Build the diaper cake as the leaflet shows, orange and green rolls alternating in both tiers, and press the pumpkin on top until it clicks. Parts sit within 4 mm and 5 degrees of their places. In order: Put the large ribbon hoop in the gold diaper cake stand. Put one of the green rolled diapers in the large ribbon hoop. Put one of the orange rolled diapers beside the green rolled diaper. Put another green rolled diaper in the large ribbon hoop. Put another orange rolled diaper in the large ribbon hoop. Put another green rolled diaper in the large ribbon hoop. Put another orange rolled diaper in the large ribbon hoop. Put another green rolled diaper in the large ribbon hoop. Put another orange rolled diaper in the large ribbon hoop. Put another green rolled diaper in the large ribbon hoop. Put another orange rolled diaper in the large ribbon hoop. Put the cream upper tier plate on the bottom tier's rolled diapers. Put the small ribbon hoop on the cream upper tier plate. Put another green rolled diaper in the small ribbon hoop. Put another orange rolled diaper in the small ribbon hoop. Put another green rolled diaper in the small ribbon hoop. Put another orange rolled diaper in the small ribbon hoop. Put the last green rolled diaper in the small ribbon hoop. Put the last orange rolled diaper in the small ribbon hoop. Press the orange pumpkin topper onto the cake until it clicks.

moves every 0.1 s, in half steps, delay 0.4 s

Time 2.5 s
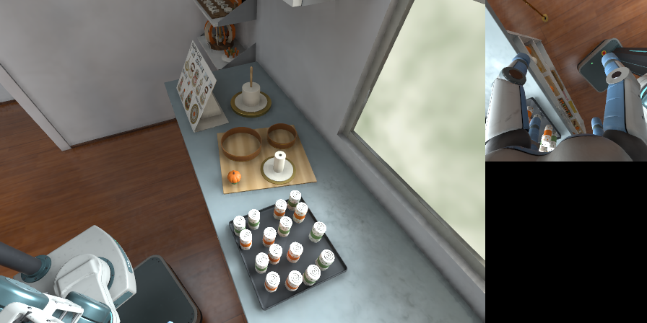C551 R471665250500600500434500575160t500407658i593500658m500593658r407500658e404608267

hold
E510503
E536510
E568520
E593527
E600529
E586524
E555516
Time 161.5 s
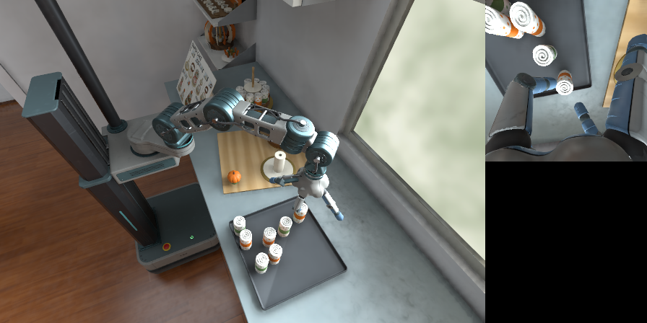C551 R550681357500600500558500581053t500464658i624500638m500536658r376500638e487611391

R500510500
R502520500
R502536500
R502546500t500506500m500493500
R500540500t500502499m500497499
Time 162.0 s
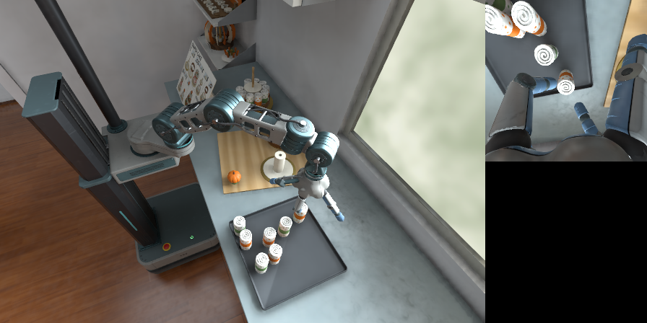C551 R550682356500600500558500581053t500464658i624500638m500536658r376500638e487611391

R500526498t500502499i499500501m500496499r501500501
R500512500t500505500i500500499m500495500r500500499
R500504500t500504500i500500499
Rt500504500i501500499m500496500r499500499
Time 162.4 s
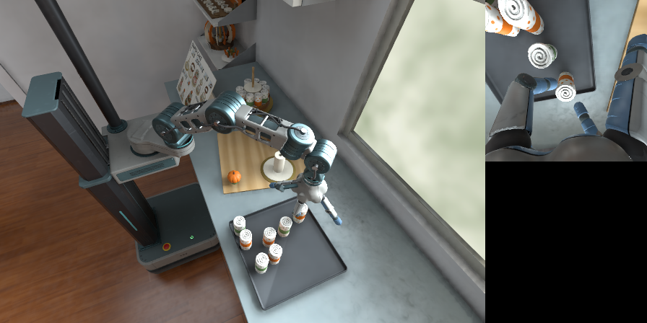C551 R550689356500600500558500581048t500467658i624500638m500533658r376500638e487612390

Rt500502500m500499500
R500500500t500501500i499500501m500498499r500500501
R500492500i496500504r504500504
R500478500t500502500i495500504m500496499r505500504
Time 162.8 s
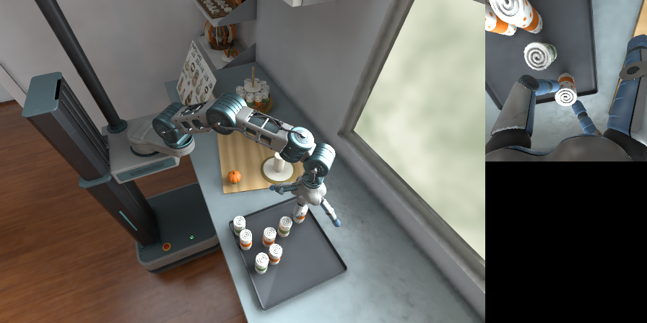C551 R550692356500600500558500581040t500470657i624500638m500529658r376500638e488613390

R500452500t500502499i496500504m500497499r503500502
R500424500r502500501
R500402500i498500501r502500502
R500394502i499500500
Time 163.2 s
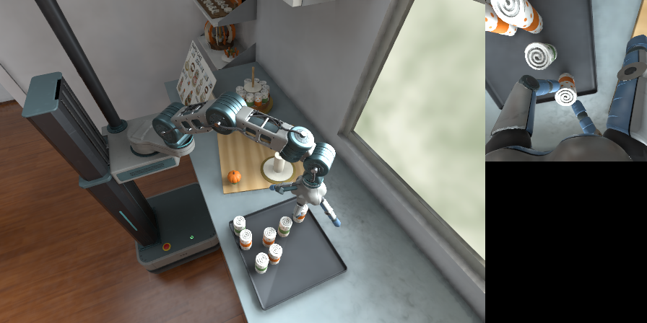C551 R550691356500600500558500581039t500471658i622500640m500529657r377500640e488613390

R496406512502498500500
R491428531502496500500
R483456558500492502500i500500501
R476480587500488502500
